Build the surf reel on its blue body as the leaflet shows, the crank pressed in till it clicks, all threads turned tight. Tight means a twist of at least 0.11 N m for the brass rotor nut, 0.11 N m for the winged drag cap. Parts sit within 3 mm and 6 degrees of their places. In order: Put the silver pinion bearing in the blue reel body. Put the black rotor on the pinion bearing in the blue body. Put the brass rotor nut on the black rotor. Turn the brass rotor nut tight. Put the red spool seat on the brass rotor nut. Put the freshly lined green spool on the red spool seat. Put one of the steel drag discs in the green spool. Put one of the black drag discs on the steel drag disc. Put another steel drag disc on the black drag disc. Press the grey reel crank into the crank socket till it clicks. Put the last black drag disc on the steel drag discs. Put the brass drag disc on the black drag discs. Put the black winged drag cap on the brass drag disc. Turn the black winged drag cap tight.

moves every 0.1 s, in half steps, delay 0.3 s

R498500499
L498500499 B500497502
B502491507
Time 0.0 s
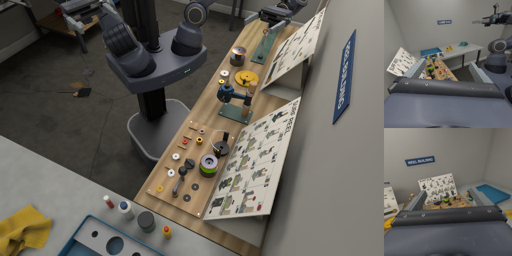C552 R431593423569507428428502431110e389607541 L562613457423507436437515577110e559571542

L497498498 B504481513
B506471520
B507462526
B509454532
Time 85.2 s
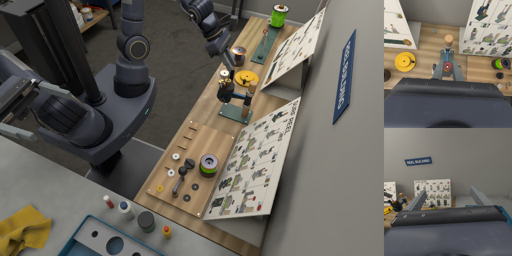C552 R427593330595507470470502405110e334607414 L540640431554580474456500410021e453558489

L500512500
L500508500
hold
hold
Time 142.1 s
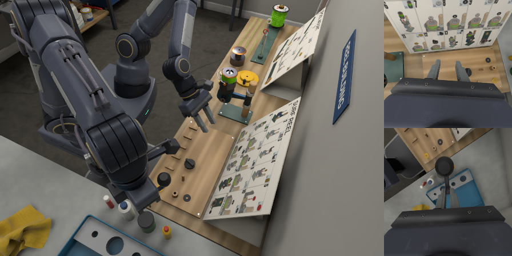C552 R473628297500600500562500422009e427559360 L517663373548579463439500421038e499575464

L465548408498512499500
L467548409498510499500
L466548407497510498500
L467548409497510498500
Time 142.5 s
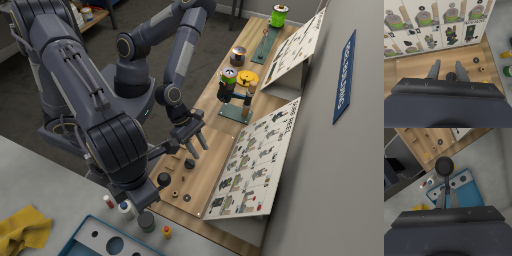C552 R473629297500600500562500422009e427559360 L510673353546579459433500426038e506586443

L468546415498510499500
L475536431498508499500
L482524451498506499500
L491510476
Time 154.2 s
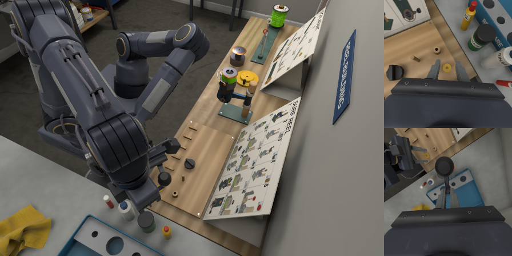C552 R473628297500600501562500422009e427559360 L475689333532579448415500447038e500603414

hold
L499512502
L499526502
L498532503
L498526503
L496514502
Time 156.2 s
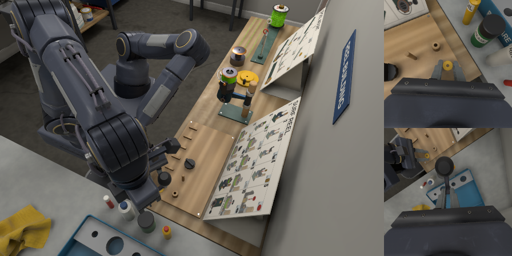C552 R473628297500600501562500422009e427559360 L475695333532579447415500448025e501606412

L549440576498488499500
L555442589500486500500
L557444590502484501500
L558444588500484500500
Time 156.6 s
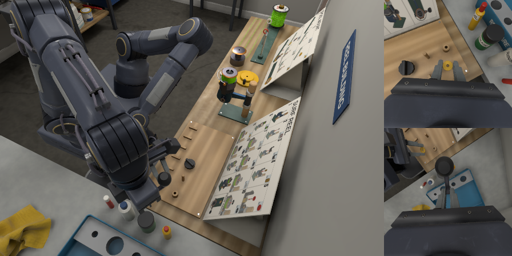C552 R473628297500600501562500422009e427559360 L480686340535578449417500444025e503601419

L556444587500486500500e498450607
L556444587501486498500e490452610
L557444590501484498500e477450613
L557444590500484500500e462450614
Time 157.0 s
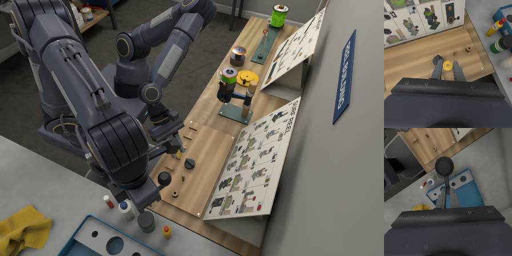C552 R473628297500600501562500422009e427559360 L491676357539578452423499436025e506588439

L557444590500484500500e449452614
L558442588500486500500
L554444586502486501500
L554444586500486500500
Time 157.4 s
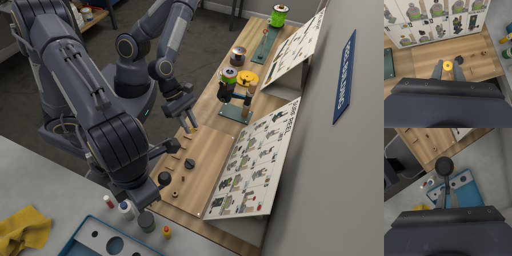C552 R473628297500600501562500422009e427559360 L504663377545578457431500428025e501578463

L556444587500484500500
L557444590500484500500
L556444587501486498500
L557448593501486498500
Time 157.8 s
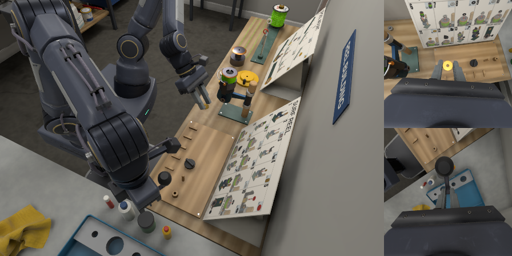C552 R473628297500600501562500422009e427559360 L516651396549579462439500421025e485568484

L556458592500486500500
L557474593500486500500
L557488590500486500500
L540506567502488501500
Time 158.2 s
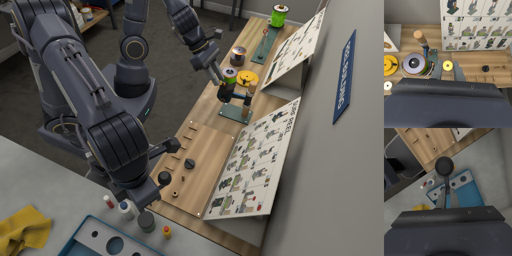C552 R473628298500600500562500422009e427559360 L527641412552578467447500415025e459560491

L522516542502492501500
L509512521501496498500
L500504507
hold
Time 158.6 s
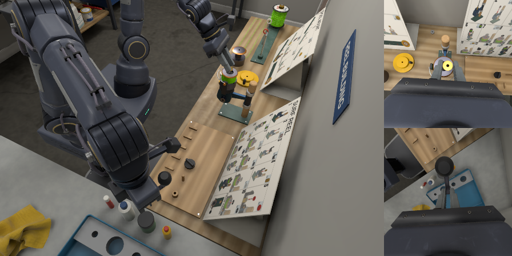C552 R473628297500600500562500422009e427559360 L539639430555579473456500410025e450558488

hold
hold
hold
hold
L497500498
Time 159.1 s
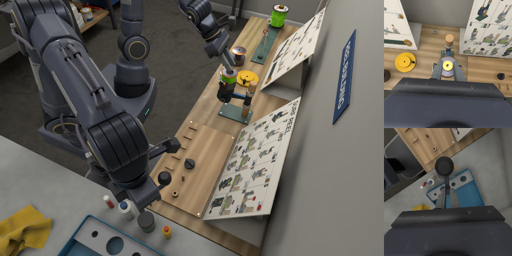C552 R473628297500600500562500422009e427559360 L540640431556578473457500410025e451558488

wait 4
L499500502
L499504502
L499508502
L499510502
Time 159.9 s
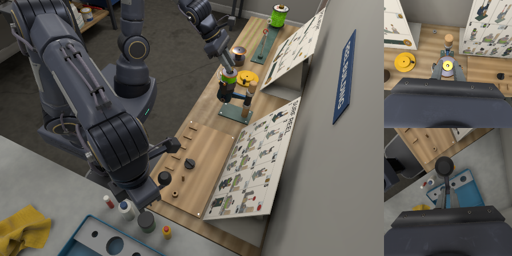C552 R473628297500600500562500422009e427559360 L540640431556578473457500410025e451558488

L497510501
L497508501
hold
hold
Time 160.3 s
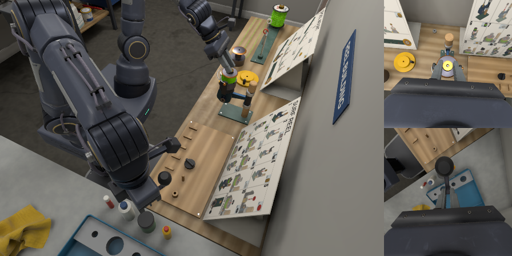C552 R473628297500600500562500422009e427559360 L540642431556578473457500410025e453558489

hold
L497500501500500500510
hold
hold
hold
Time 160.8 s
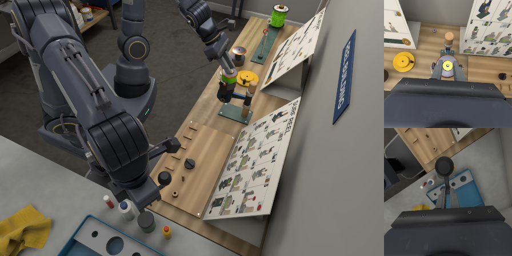C552 R473628297500600500562500422009e427559360 L540643431556578473457500410025e453559489

hold
L499498502
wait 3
L481484496500500500521
L467472486500502500500
L456476456500506500500
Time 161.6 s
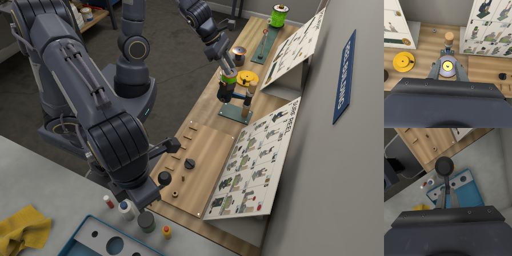C552 R473628297500600500562500422009e427559360 L540643431556578473457500410035e454559489

L453494429499510502500
L453516413501514503500
L456532412500514500500e621536539
L458546412500514500500e649550526
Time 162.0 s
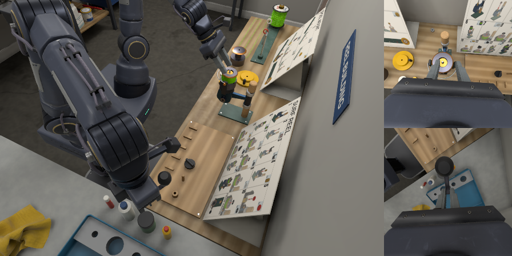C552 R473628297500600500562500422009e427559360 L534640427555579472455500411047e448557487

L463554416498512499500e645554493
L461562415500512500500e633552461
L462562418500512500500e617550440
L461562420500514500500e605550426
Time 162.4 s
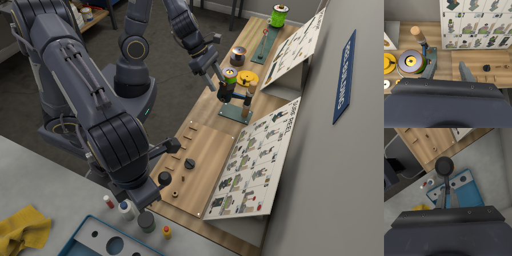C552 R473628297500600500562500422009e427559360 L525646409552579468447500415056e469564493

L462562421500514500500e592552417
L461560423500512500500e577554410
L462562421500512500500
L462562421498512499500
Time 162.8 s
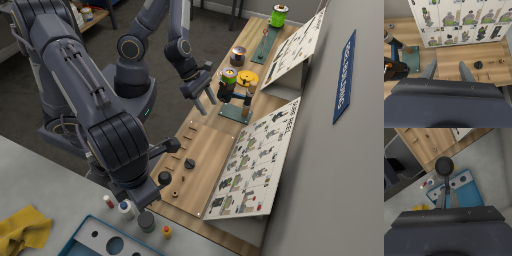C552 R473628297500600500562500422009e427559360 L518657394549579464440500420056e495575481

L461560423499514502500
L461560423499514502500
L466556427500512500500
L470548439500510500500
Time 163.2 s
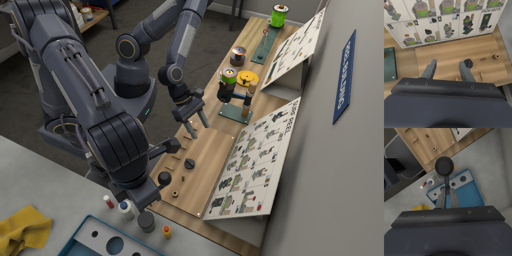C552 R473628297500600500562500422009e427559360 L511671377545580460433501426056e509586461

L478532458500508500500e510540450
L489516480
hold
hold
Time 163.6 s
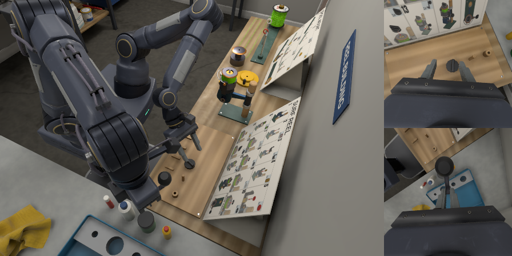C552 R473628297500600500562500422009e427559360 L503684359541580456426500433056e513597443

hold
hold
hold
hold
L500498504
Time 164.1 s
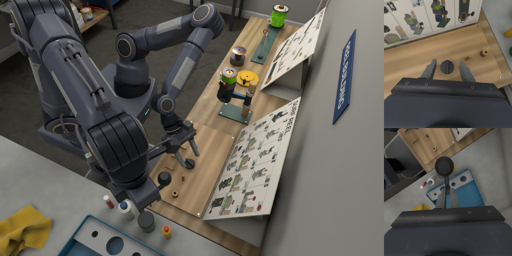C552 R473628297500600500562500422009e427559360 L501687357540580455425500434056e514600440

hold
L499498502
hold
L499502502
L499514502
L499528502
L497532501
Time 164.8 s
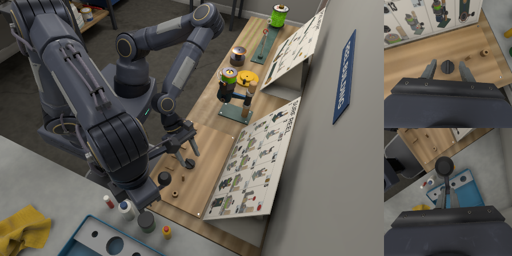C552 R473628297500600500562500422009e427559360 L502686357540580455425500434056e514600440

L497528501
L499516502
hold
hold
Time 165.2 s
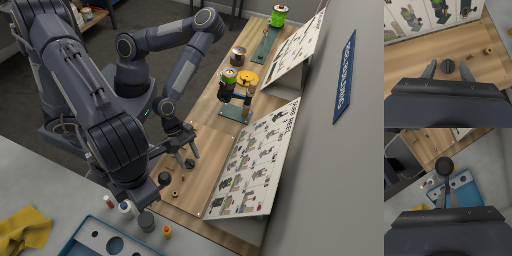C552 R473628297500600500562500422009e427559360 L501691357540580455425500434056e515603439

L497498501498500499479
hold
L499500502500500500500
hold
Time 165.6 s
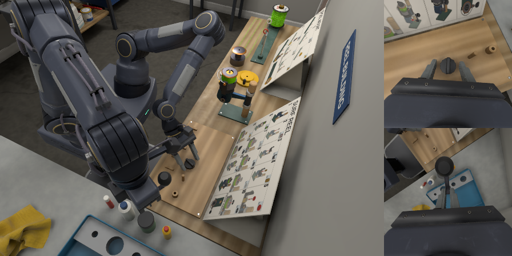C552 R473628297500600500562500422009e427559360 L502694357540580455425500434056e516605438

L499498502
hold
hold
L499498502500500500492
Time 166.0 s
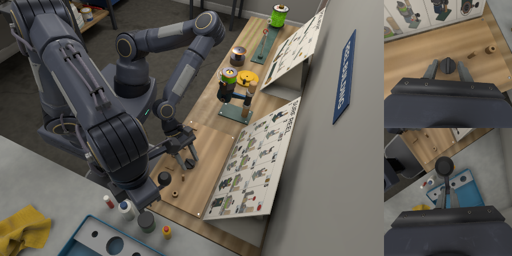C552 R473628297500600500562500422009e427559360 L501694357540580455425500434049e516605438

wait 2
L504474509500498500500
L512446523500496500500
L523430548500494500500
L532430569500490500500
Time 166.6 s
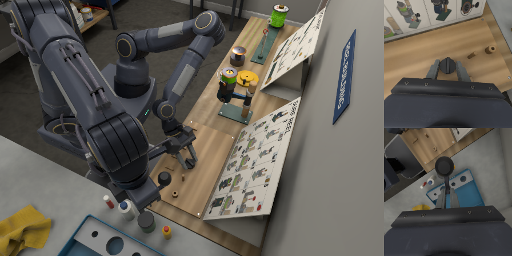C552 R473628297500600500562500422009e427559360 L501693357540580455425500434041e516605438

L538430579500488500500
L540428583500486500500e466440603
L539430580500486500500e458444601
L541428581500486500500e445442600
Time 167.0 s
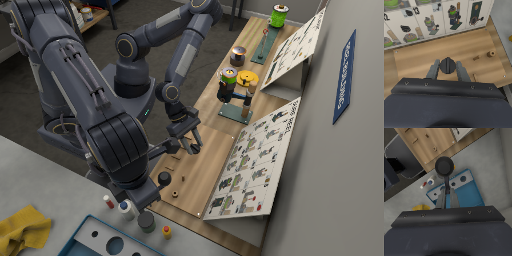C552 R473628297500600501562500422009e427559360 L507679368542580457429500430041e513594450

L539426580500488500500e431442596
L539428580500488500500e419446589
L539428580500488500500e406450580
L541428581501486498500e400454570
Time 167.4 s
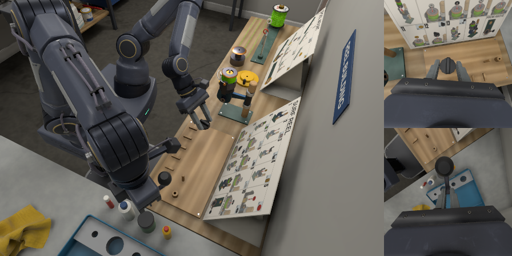C552 R473628297500600501562500422009e427559360 L516664384546580461436500423041e504581472

L540428578501486498500
L541428581500486500500
L540438583500488500500
L542448591502488501500
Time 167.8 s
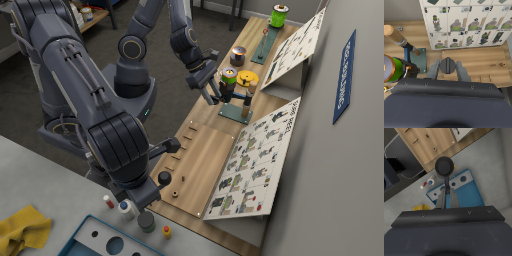C552 R473628297500600501562500422009e427559360 L524649401550579466443500418041e485570489

L544468592502488501500
L543486589500488500500
L533504567498490499500
L519514543500492500500
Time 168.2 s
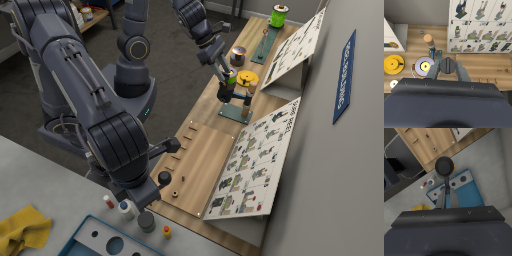C552 R473628298500600500562500422009e427559360 L534637419553580471451500413041e459561492

L506514522
hold
hold
hold
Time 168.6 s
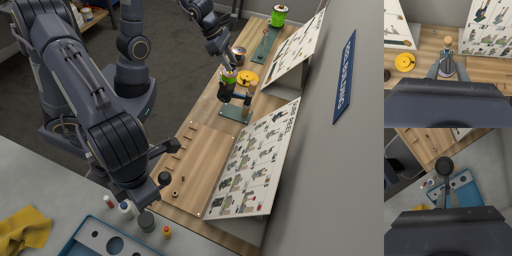C552 R473628297500600500562500422009e427559360 L540638430554580473456500410041e450557487

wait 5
L497500501
L497502501
L497504501
L498508499
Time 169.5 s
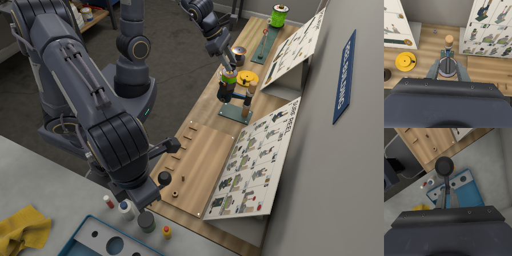C552 R473628297500600500562500422009e427559360 L540639431554580474457500410041e450558487

L498510499
L499510502
L497510501
L497508501
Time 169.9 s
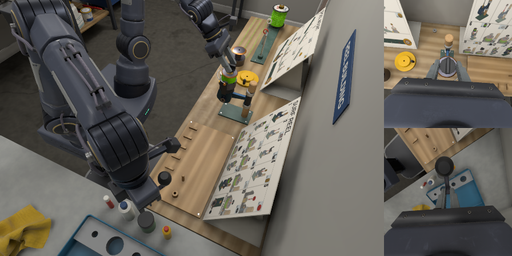C552 R473628297500600500562500422009e427559360 L540640431554580474457500410041e452558488

L497504501
hold
hold
L497500501500500500510
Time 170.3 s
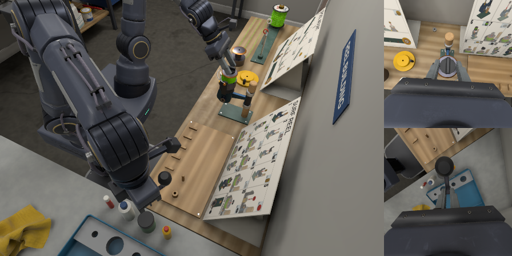C552 R473628297500600500562500422009e427559360 L540643431554580474457500410041e454559490

L497500501500500500509
hold
hold
hold
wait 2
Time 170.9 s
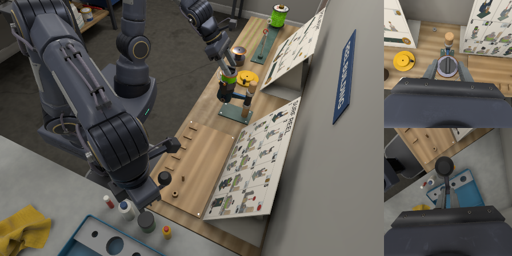C552 R473628297500600500562500422009e427559360 L540643431554580474457500410051e454559490

hold
L498500503503500506500
L496500502507500516500
L496502502511500525500
L496502502514500529500
L496502502514500531500
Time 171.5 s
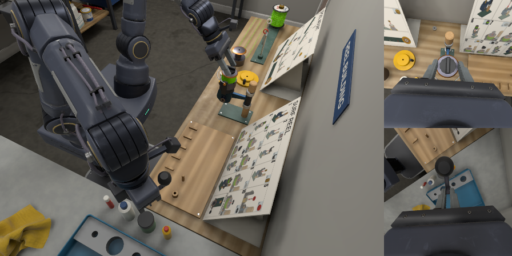C552 R473628297500600500562500422009e427559360 L540643431553581475457500410050e455559490

L496500502516500532500e586544524
L496500502516500532500
L495500501516500532500
L492500502516500532500
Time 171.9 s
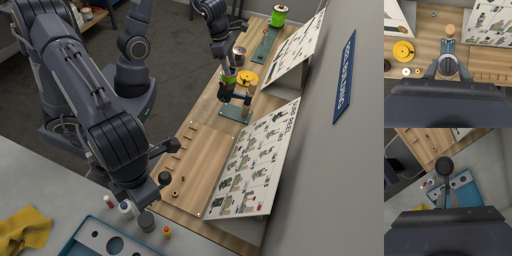C552 R473628297500600500562500422009e427559360 L539643431533593484457500410050e468565497

L494500503514500531500
L495500501511500525500
L496498502509500517500
hold
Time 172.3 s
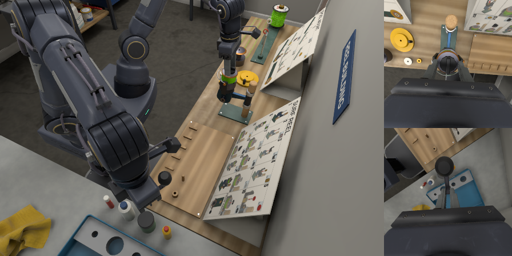C552 R473628297500600500562500422009e427559360 L539644432510599495457500410050e484573497

L497498501
L497498501500500500500
hold
hold
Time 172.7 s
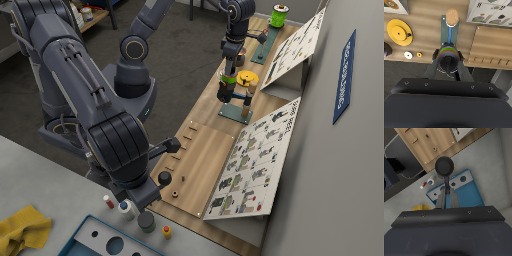C552 R473628297500600500562500422009e427559360 L539644432500600500457500410050e492577495

L498500499500460500500
L498500499500418500500
L497498501500398500500
L497498501500398500500
L497498501501398498500e490488490
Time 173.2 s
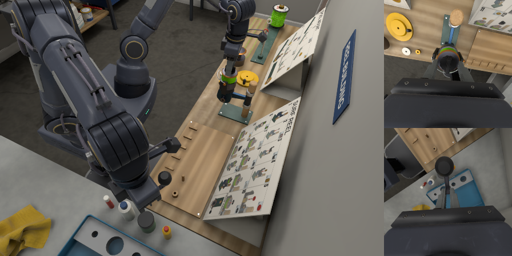C552 R473628298500600500562500422009e427559360 L538644432500600500466500406050e492577494

L499498502500398500500
L499498502500398500500
L499498502500398500500
L497498498500400500500
